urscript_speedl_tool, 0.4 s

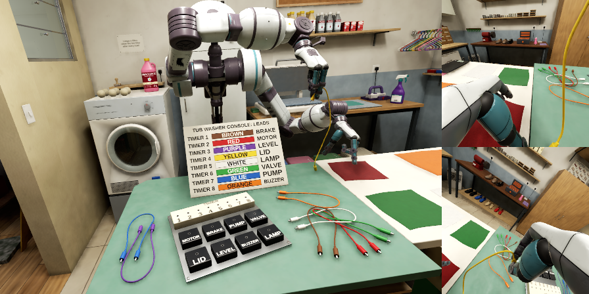R 345 151 923, 0 100 1, 11 1 -99, 0, tips 23 44 153, 25 71 155, 9 55 79. L 510 456 1005, -41 87 -29, -58 0 82, 84, tips 21 14 152, 22 -128 153, 9 -54 93. Base. Camera 536, -2 35 94, 100 7 0

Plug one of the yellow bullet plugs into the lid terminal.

speedl(in_tool([0.000, 0.000, 0.000, 0.00, 0.00, 0.00]), a=5) # right
rq_move(255) # right
set_thumb([0.000, 0.000, 0.000]) # right
set_index([0.000, 0.000, 0.000]) # right
set_middle([0.000, 0.000, 0.000]) # right
speedl(in_tool([0.000, 0.000, 0.000, 0.00, 0.00, 0.00]), a=5) # left
rq_move(74) # left
set_thumb([0.000, 0.000, 0.000]) # left
set_index([0.000, 0.000, 0.000]) # left
set_middle([0.000, 0.000, 0.000]) # left
set_base([0.000, 0.000, 0.000])
